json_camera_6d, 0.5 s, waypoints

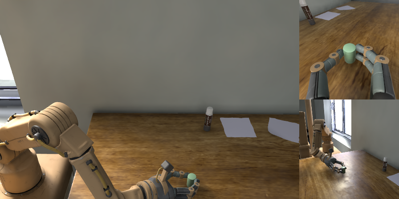R 106 213 737, 82 -7 56, 52 48 -71, 19, tips 0 -16 122, 10 17 123, -10 18 123. Camera 619, 0 -83 -56
{"arm": {"position": [0.106, 0.213, 0.737], "rotation": [0.224, -0.874, -0.431, 0.521, 0.481, -0.705], "gripper": 0.019, "thumb": [0.000, -0.016, 0.122], "index": [0.010, 0.017, 0.123], "middle": [-0.010, 0.018, 0.123]}}

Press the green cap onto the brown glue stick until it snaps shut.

{"arm": {"position": [0.155, 0.048, 0.790], "rotation": [0.235, -0.878, -0.417, 0.552, 0.474, -0.686], "gripper": 0.005, "thumb": [0.000, -0.011, 0.120], "index": [0.010, 0.014, 0.122], "middle": [-0.010, 0.014, 0.122]}}
